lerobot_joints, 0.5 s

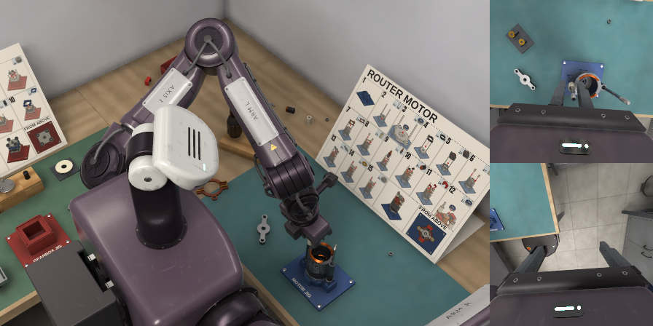R joints 4 141 -7 97 -81 51 96, 368 -492 338, 0 0 -100, 0 -100 0, 110. L joints 122 11 -115 119 -64 5 18, 405 8 124, 26 1 -96, 5 -100 0, 23. Torso joints 736. Base. Camera -169 -537 1269, 39 53 -75, 81 -59 0
{"right_j1.pos": 4.3, "right_j2.pos": 141.3, "right_j3.pos": -7.2, "right_j4.pos": 97.3, "right_j5.pos": -80.7, "right_j6.pos": 50.5, "right_j7.pos": 96.3, "right_grip.pos": 100, "left_j1.pos": 122.4, "left_j2.pos": 10.6, "left_j3.pos": -114.9, "left_j4.pos": 119.1, "left_j5.pos": -63.6, "left_j6.pos": 4.6, "left_j7.pos": 18.4, "left_grip.pos": 21, "t1.pos": 736.0, "forward.pos": 0.0, "left.pos": 0.0, "turn_left.pos": 0.0}

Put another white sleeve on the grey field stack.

{"right_j1.pos": 4.3, "right_j2.pos": 141.3, "right_j3.pos": -7.2, "right_j4.pos": 97.3, "right_j5.pos": -80.7, "right_j6.pos": 50.5, "right_j7.pos": 96.2, "right_grip.pos": 100, "left_j1.pos": 123.0, "left_j2.pos": 11.0, "left_j3.pos": -114.3, "left_j4.pos": 119.2, "left_j5.pos": -64.1, "left_j6.pos": 5.5, "left_j7.pos": 18.3, "left_grip.pos": 21, "t1.pos": 736.0, "forward.pos": -0.2, "left.pos": -0.2, "turn_left.pos": 0.0}
